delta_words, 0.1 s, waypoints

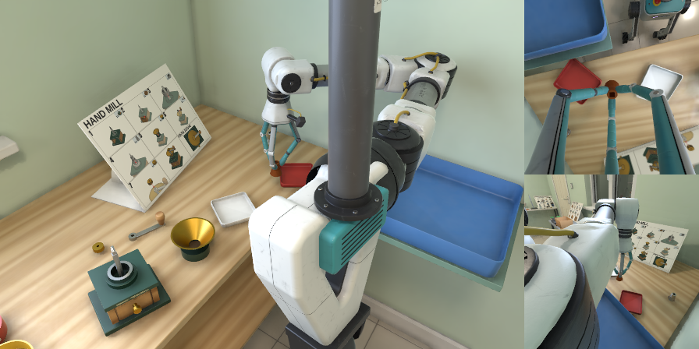R 43 676 924, 0 100 -1, -98 0 -21, 15, tips 0 -13 198, 13 7 199, -12 7 199. Base. Camera 788, 0 61 79, 100 0 0

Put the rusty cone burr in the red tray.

R right 55 down 21 away 59 cw 13 close 15t500512496i479491492m520490492 B500500500
